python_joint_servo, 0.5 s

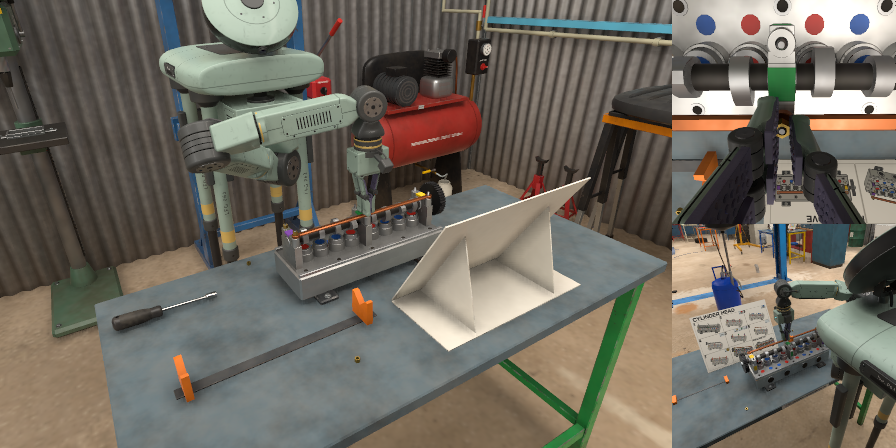R joints 55 114 -64 121 -56 98 75, 563 86 181, 0 0 -100, 2 100 0, 7. Torso joints 602. Base. Camera 1372 -467 652, -77 44 -47, 51 86 -3
arm.servo_j([0.957, 1.986, -1.120, 2.114, -0.983, 1.706, 1.313])
arm.gripper.move(0.007)
torso.move(0.602)
base.move(0.000, 0.000, 0.000)

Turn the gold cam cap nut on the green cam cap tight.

arm.servo_j([0.963, 2.002, -1.126, 2.109, -0.977, 1.699, 2.415])
